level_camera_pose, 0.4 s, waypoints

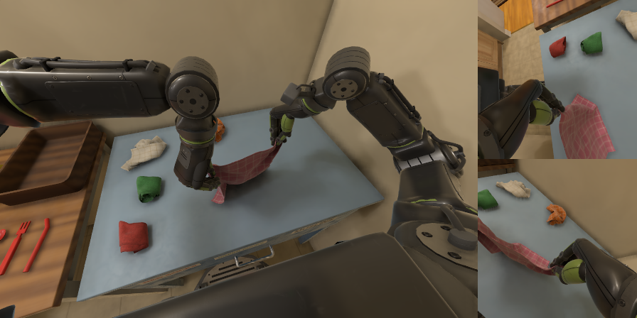R 109 341 326, -5 97 -22, -49 17 85, 0, tips 15 47 122, 22 53 126, 3 47 125, -12 47 122, -28 49 109. L -72 340 223, 35 89 31, 66 -46 59, 0, tips 8 -46 122, 21 -47 124, 4 -55 128, -12 -46 122, -28 -48 109. Base. Head -15 52. Camera 1373, 0 79 61, 100 0 0
R527585331495597478451517585000t500500500i500500500m500500500r500500500l500500500 L482585306535589531566454559000t500500500i500500500m500500500r500500500l500500500 B500500500 E500500

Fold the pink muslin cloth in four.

R530572333493599485444508583000t506537476i495471485m503488493r500501500 L486572304538589527572454552000t513462476i497523487m501520489r499499500
